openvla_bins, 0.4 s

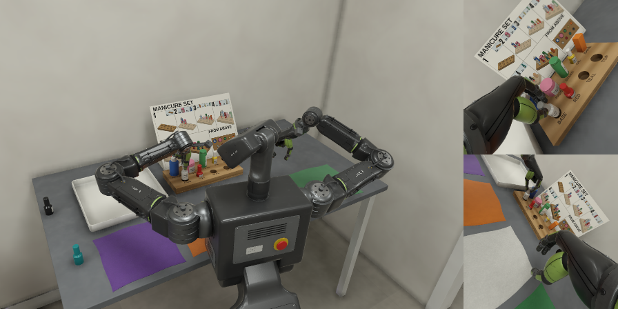R 200 5 1539, -4 87 50, -89 -25 37, 38, tips 15 20 124, 24 73 125, 6 73 125, -10 41 65, -21 39 59. L -197 44 1582, -8 80 60, 13 60 -79, 10, tips 14 -33 125, 24 -55 125, 6 -60 125, -10 -43 56, -22 -42 51. Base. Camera 967, 5 -86 -51

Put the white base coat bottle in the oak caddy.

128 128 128 128 128 128 101 128 128 128 128 128 128 128 128 128 128 128 128 128 128 128 128 129 129 127 128 128 0 128 128 128 128 128 128 128 128 128 128 128 128 128 128 128 128 128 128
